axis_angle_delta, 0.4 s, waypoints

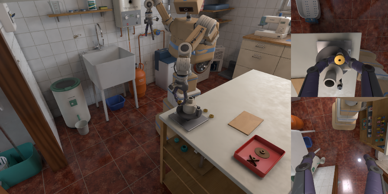R 337 -83 387, 0 0 -100, 0 100 0, 126, tips 0 -74 146, 0 74 147. L 430 550 145, 0 0 -100, 22 -98 0, 21, tips 0 20 146, 0 -18 146. Base. Camera 898 1208 702, -30 -78 -55, -92 39 -5

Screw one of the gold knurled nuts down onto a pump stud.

right position: 0.0 0.0 0.0
left position: 0.0 0.0 1.1; rotation: -0.13 0.12 -0.98 0.5; gripper: 3.1; thumb: 0.0 0.6 0.0; index: 0.0 -0.6 0.0
base: 0.0 0.0 0.0
